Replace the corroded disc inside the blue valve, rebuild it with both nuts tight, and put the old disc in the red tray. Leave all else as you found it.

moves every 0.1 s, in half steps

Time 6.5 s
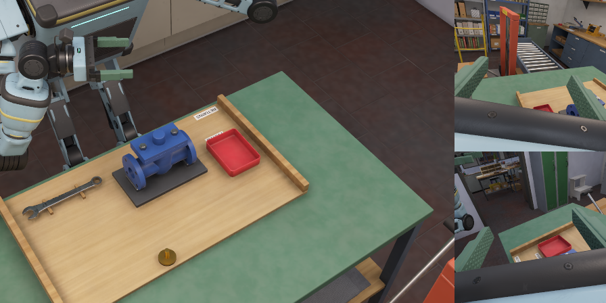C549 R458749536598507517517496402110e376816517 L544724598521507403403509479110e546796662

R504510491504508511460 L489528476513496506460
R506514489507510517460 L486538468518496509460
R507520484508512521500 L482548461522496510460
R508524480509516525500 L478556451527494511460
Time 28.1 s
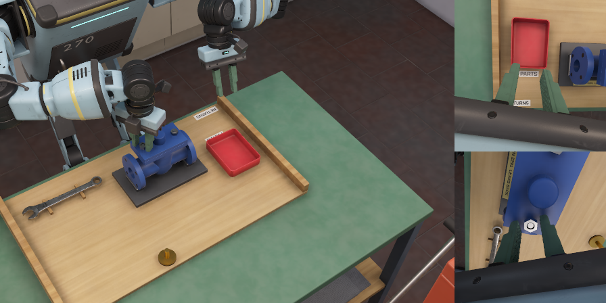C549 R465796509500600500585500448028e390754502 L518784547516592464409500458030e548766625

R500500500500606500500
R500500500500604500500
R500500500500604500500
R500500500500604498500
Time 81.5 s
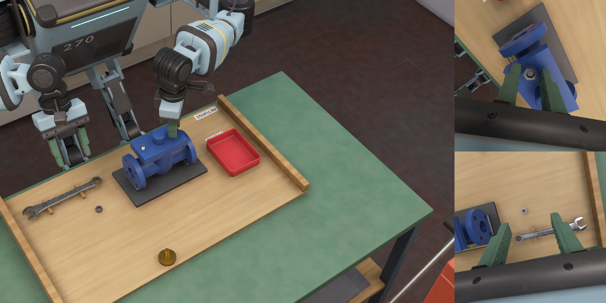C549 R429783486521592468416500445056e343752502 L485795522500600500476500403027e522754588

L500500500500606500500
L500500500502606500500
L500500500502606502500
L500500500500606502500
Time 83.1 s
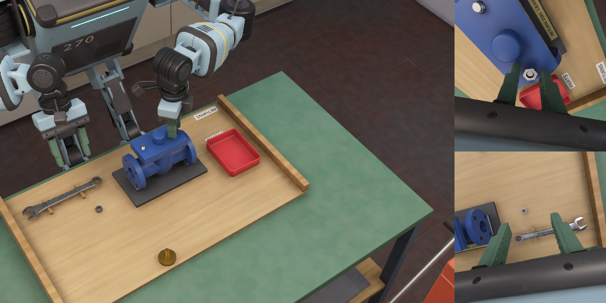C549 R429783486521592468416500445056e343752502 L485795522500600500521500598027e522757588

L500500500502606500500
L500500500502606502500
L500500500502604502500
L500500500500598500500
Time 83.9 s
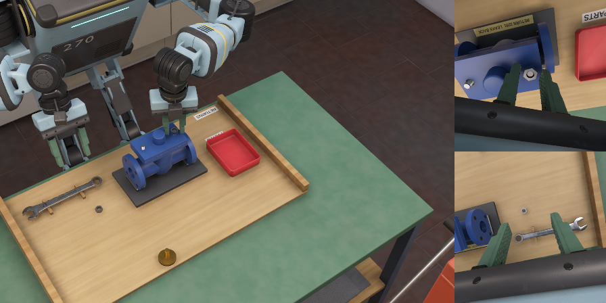C549 R429783486521592468416500445056e343752502 L485795522500600500599500517027e521757587

L500500500500500500473
hold
hold
hold
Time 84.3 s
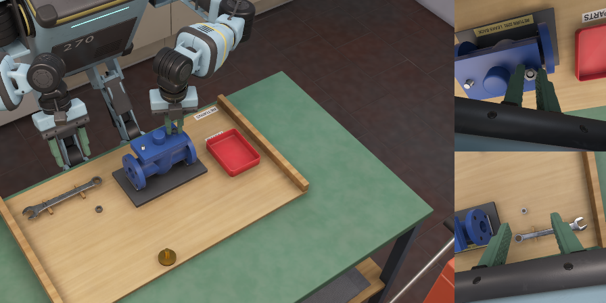C549 R429783486521592468416500445056e343752502 L485795522500600500599500517016e521757588

L500500500500492500500
L500500500500454500500
L500500500500412500500
L500500500500394498500
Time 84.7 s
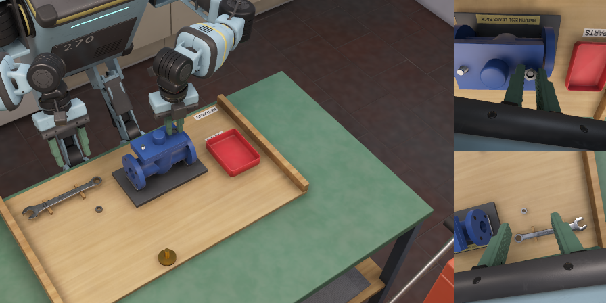C549 R429783486521592468416500445056e343752502 L485795522500600500587500550016e521757587

L500500500498392498500
L500500500498392500500
L500500500498390500500
L500500500500390500500e500492502
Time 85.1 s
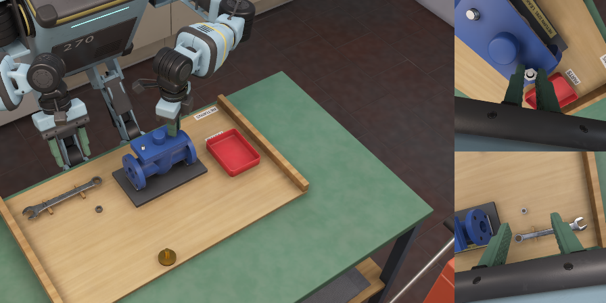C549 R429783486521592468416500445056e343752502 L485795522500600500522500598016e521757588

L500500500500392500500
L500500500498392498500
L500500500498390498500
L500500500498390500500
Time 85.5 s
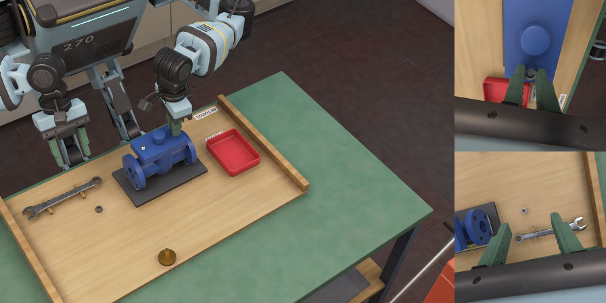C549 R429783486521592468416500445056e343752502 L485795522500600500443500582016e521756588

L500500500498390500500
L500500500498392500500
L500500500500390500500
L500500500500392498500
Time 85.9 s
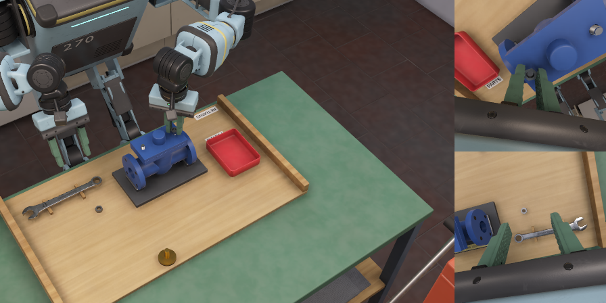C549 R429783486521592468416500445056e343752502 L485795522500600500403500523016e522755588

L500500500500392498500
L500500500498392500500
L500500500498390500500e503490504
L500500500500390500500
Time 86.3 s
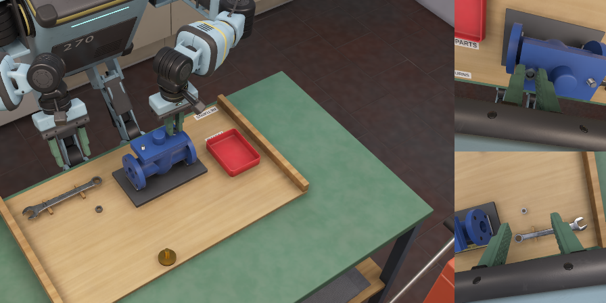C549 R429783486521592468416500445056e343752502 L485795522500600500424500435016e522754588

L500500500500392500500
L500500500500392498500
L500500500500392498500
L500500500498392500500
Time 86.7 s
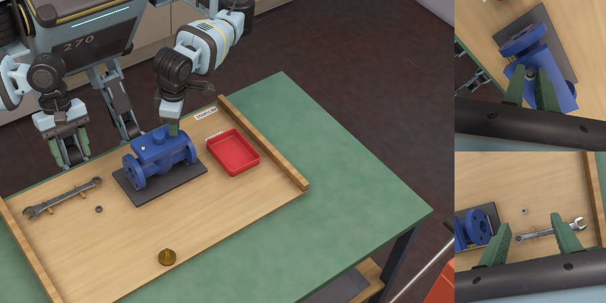C549 R429783486521592468416500445056e343752502 L485795522500600500497500400016e522753588

L500500500498396500500
L500500500500420500500
L500500500500444500500
L500500500500464500500
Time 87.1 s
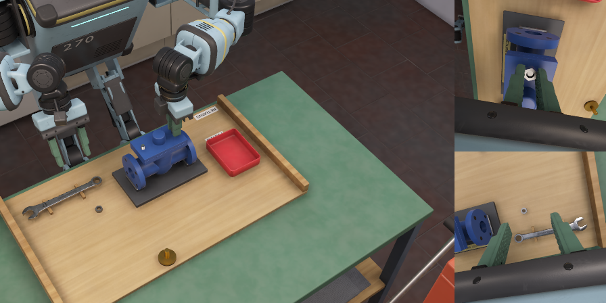C549 R429783486521592468416500445056e343752502 L485795522500600500556500417016e522753588

L500500500500476500511
hold
hold
hold
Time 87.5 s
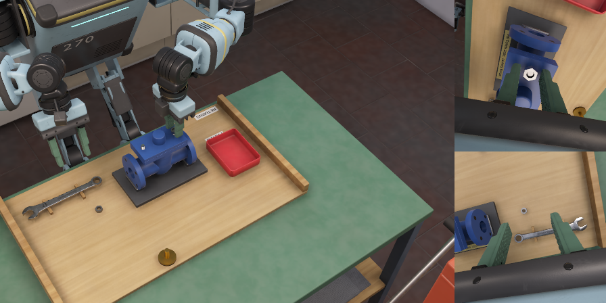C549 R429783486521592468416500445056e343752502 L485795522500600500564500423027e522752588

L500500500500508500500
L500500500500544500500
L500500500500584500500
L500500500500600500500
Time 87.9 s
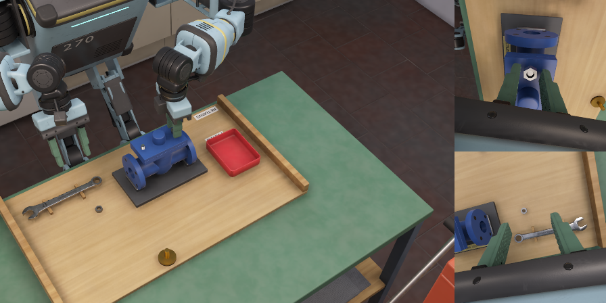C549 R429783486521592468416500445056e343752502 L485795522500600500535500406027e522753588

L500500500502604500500
L500500500502606500500
L500500500500606500500
L500500500500604500500
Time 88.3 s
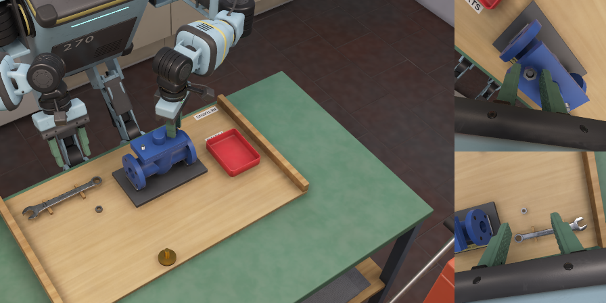C549 R429783486521592468416500445056e343752502 L485795522500600500457500410027e522754588

L500500500500604500500
L500500500500606500500
L500500500502606500500
L500500500502606500500
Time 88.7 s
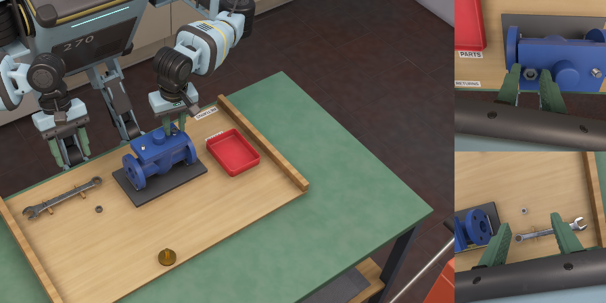C549 R429783486521592468416500445056e343752502 L485795522500600500405500469027e522755588

L500500500500604502500
L500500500500604502500
L500500500502606500500
L500500500502606500500
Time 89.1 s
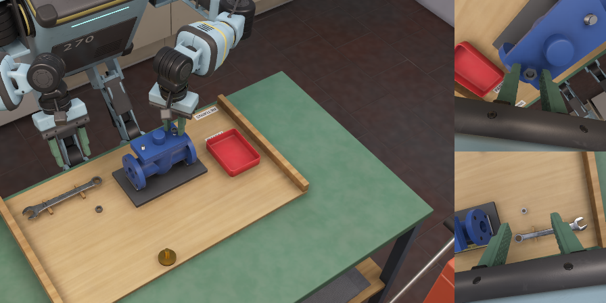C549 R429783486521592468416500445056e343752502 L485795522500600500411500546027e521755588

L500500500500606500500
L500502500500606500500
L500500500500606500500
L500500498502604500500
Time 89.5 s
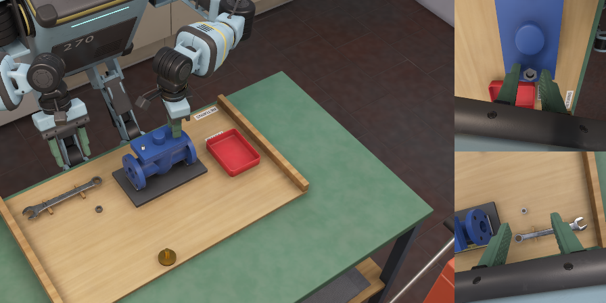C549 R429783486521592468416500445056e343752502 L485795522500600500463500593027e522756588

L500500500502604500500
L500500500502606502500
L500500500500606502500
L500500500500604500500
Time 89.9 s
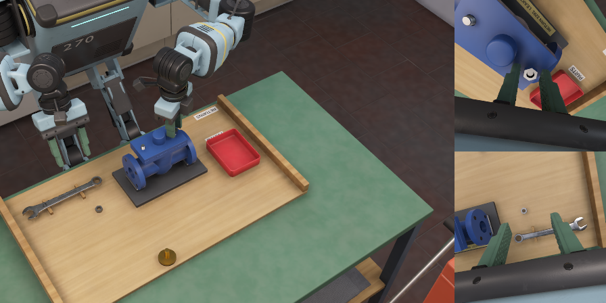C549 R429783486521592468416500445056e343752502 L485795522500600500541500591027e522757588

L500500500502606500500
L500500500502606500500
L500500500500596500500
L500500500500560500500
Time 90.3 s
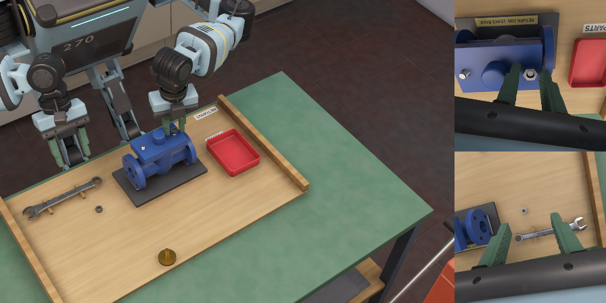C549 R429783486521592468416500445056e343752502 L485795522500600500597500526027e522757588

L500500500500520500500
hold
hold
L500500500500500500473
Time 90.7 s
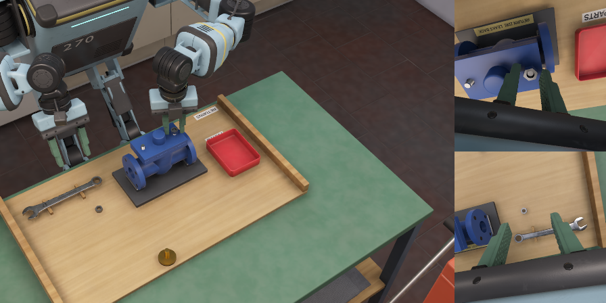C549 R429783486521592468416500445056e343752502 L485795522500600500598500517027e522757588

hold
hold
hold
L500500500500474500500
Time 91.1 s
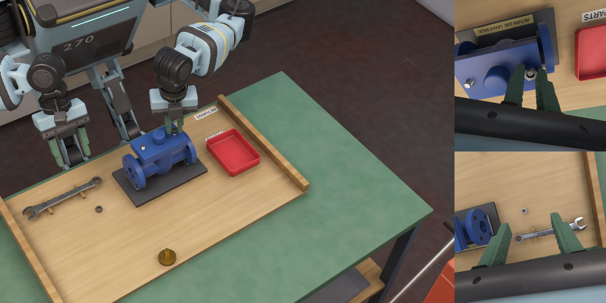C549 R429783486521592468416500445056e343752502 L485795522500600500598500520016e522757588

L500500500500430500500
L500500500500402500500
L500500500500394500500
L500500500498392500500
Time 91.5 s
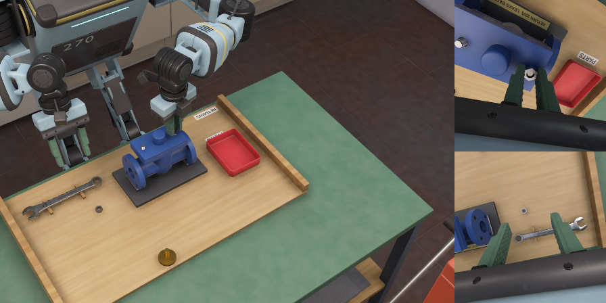C549 R429783486521592468416500445056e343752502 L485795522500600500560500580016e521757587

L500500500498392498500
L500500500500392500500
L500500500500390500500e500492502
L500500500498390498500
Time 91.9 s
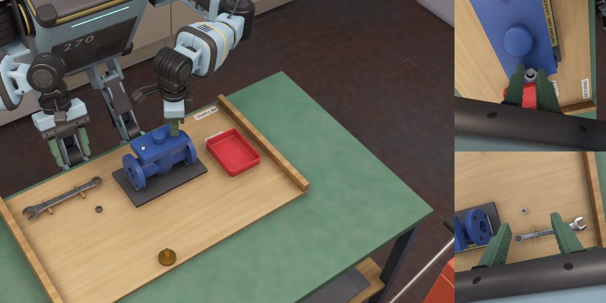C549 R429783486521592468416500445056e343752502 L485795522500600500480500598016e521756588

L500500500498390498500
L500500500498392500500
L500500500498392500500
L500500500498392500500
